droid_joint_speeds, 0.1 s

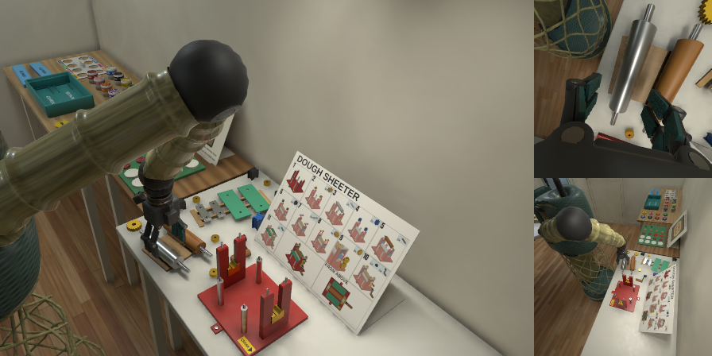R joints 121 13 43 131 -87 -42 -9, 480 6 79, -1 1 -100, 92 38 -1, 76. Torso joints 715. Base. Camera 341 -882 913, 36 73 -58, 91 -42 3

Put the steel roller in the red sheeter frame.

[-0.10, -0.16, -0.01, -0.06, -0.12, 0.06, 0.18, 0.50, 0.000, 0.000, 0.000, 0.00]
